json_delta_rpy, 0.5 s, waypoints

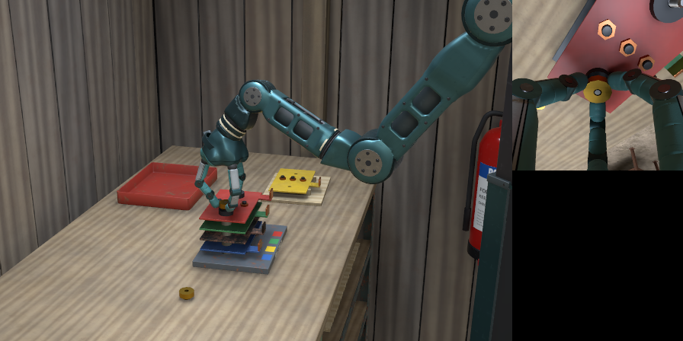R 390 -403 982, 0 1 -100, -83 56 0, 24, tips 0 -20 151, 18 10 151, -17 10 151. Base. Camera 1003 840 1555, -45 -82 -34, -87 48 0

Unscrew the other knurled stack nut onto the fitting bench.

{"arm": {"position": {"x": 0.1, "y": -0.3, "z": -0.1}, "rotation": {"roll": -0.2, "pitch": 0.0, "yaw": 60.6}, "grip": 0.06, "thumb": {"thumb_x": 0.0, "thumb_y": 6.3, "thumb_z": -2.5}, "index": {"index_x": -11.0, "index_y": -6.3, "index_z": -5.3}, "middle": {"middle_x": 10.1, "middle_y": -5.6, "middle_z": -4.6}}}
